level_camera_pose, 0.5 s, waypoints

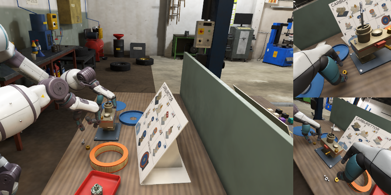R -242 464 785, -4 98 17, 90 -3 43, 20, tips 21 30 153, 23 86 155, 9 54 93. L -212 539 1063, 5 98 -19, -100 4 -2, 20, tips 21 -30 153, 23 -86 155, 9 -55 93. Base. Camera 578, 1 38 93, 100 -3 0
R440616446496598517590497543020t500500500i500500500m500500500 L447635516505598481400504498020t500500500i500500500m500500500 B500500500

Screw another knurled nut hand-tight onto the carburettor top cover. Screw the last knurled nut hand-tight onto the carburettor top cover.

R438631441490598515574497568020 L447635516504598481400503499020
